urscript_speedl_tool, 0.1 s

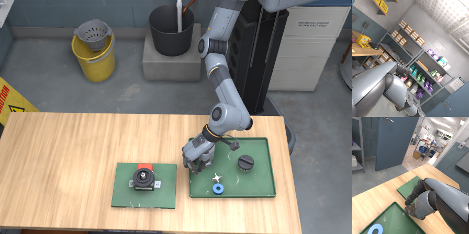R 43 1108 577, 6 98 -18, -96 1 -28, 0, tips 17 38 124, 24 53 126, 6 44 75, -13 40 67. L 602 726 692, -82 12 -56, -57 2 82, 96, tips 17 13 122, 29 -106 123, 6 -107 125, -18 -107 121. Base. Camera 1222, -2 81 58, 100 2 0

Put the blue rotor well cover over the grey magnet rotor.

speedl(in_tool([0.001, -0.044, 0.001, 0.01, 0.04, 0.05]), a=5) # right
rq_move(255) # right
set_thumb([0.000, 0.000, 0.000]) # right
set_index([-0.002, -0.014, -0.004]) # right
set_middle([0.000, 0.000, 0.000]) # right
set_ring([0.000, 0.000, 0.000]) # right
speedl(in_tool([0.000, 0.000, 0.000, 0.00, 0.00, 0.00]), a=5) # left
rq_move(0) # left
set_thumb([0.000, 0.000, 0.000]) # left
set_index([0.000, 0.000, 0.000]) # left
set_middle([0.000, 0.000, 0.000]) # left
set_ring([0.000, 0.000, 0.000]) # left
set_base([0.000, 0.000, 0.00])
